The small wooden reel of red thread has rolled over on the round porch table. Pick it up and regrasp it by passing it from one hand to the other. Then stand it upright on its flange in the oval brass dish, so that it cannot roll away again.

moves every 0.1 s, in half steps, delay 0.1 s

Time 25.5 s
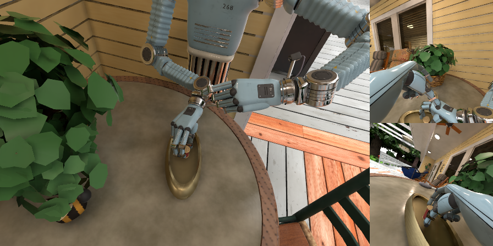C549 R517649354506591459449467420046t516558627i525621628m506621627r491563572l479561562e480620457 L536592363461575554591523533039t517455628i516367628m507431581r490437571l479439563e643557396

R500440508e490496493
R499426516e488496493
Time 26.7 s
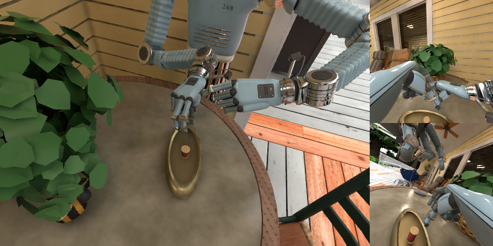C549 R516622360506591459449467420046t516558627i525621628m506621627r491563572l479561562e477619454 L536592363461575554591523533039t517455628i516367628m507431581r490437571l479439563e643557396

hold
hold
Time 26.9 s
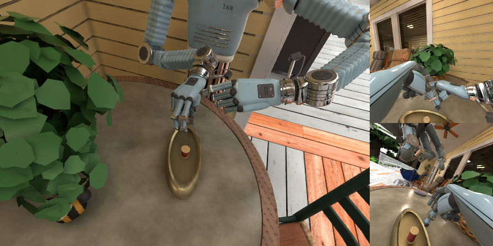C549 R516622360506591459449467420046t516558627i525621628m506621627r491563572l479561562e477619454 L536592363461575554591523533039t517455628i516367628m507431581r490437571l479439563e643557396

hold
hold
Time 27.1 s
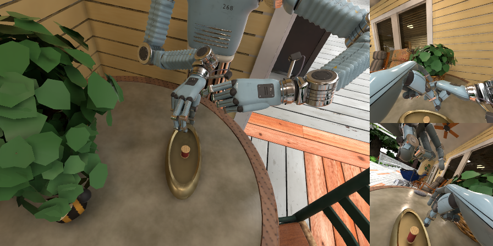C549 R516622360506591459449467420046t516558627i525621628m506621627r491563572l479561562e477619454 L536592363461575554591523533039t517455628i516367628m507431581r490437571l479439563e643557396

hold
hold
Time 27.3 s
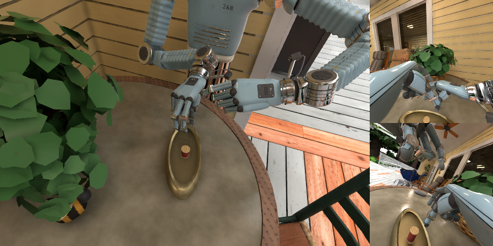C549 R516622360506591459449467420046t516558627i525621628m506621627r491563572l479561562e477619454 L536592363461575554591523533039t517455628i516367628m507431581r490437571l479439563e643557396

done
